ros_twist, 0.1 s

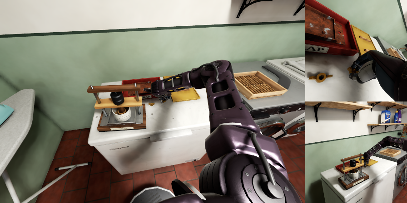R 533 -361 32, 0 0 -100, 46 -89 0, 11, tips 13 26 104, 20 50 105, 5 49 105, -8 33 51, -18 33 46. Base. Head -30 46. Camera 121 -43 569, 59 -35 -73, -50 -86 0

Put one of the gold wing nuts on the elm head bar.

twist: {linear: {x: 0.000, y: -0.002, z: 0.005}, angular: {x: 0.00, y: 0.00, z: 0.00}}
gripper: {position: 0.000}
thumb: {thumb_x: 0.000, thumb_y: 0.000, thumb_z: 0.000}
index: {index_x: 0.000, index_y: 0.000, index_z: 0.000}
middle: {middle_x: 0.000, middle_y: 0.000, middle_z: 0.000}
ring: {ring_x: 0.000, ring_y: 0.000, ring_z: 0.000}
little: {little_x: 0.000, little_y: 0.000, little_z: 0.000}
cmd_vel: {linear: {x: 0.000, y: 0.000}, angular: {z: 0.00}}
head: {pan: 0.00, tilt: 0.00}
